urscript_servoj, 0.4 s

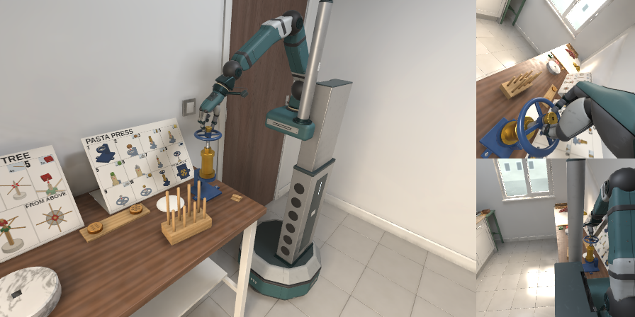R joints -83 24 103 15 -10, 121 590 1175, 10 0 -99, -2 100 0, 16, tips 16 25 125, 15 68 126, 6 43 74. Torso joints 792. Base. Camera -587 1224 1528, 58 -68 -45, -73 -68 8
servoj([-1.4523, 0.4269, 1.7925, 0.2692, -0.1699])
rq_move(213)
set_thumb([0.016, 0.025, 0.125])
set_index([0.015, 0.068, 0.126])
set_middle([0.006, 0.043, 0.074])
set_torso([0.792])
set_base([0.000, 0.000, 0.0000])

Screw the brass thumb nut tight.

rq_move(229)
set_thumb([0.015, 0.028, 0.124])
set_index([0.015, 0.060, 0.126])
set_middle([0.006, 0.044, 0.074])
set_base([0.000, 0.000, 0.0002])
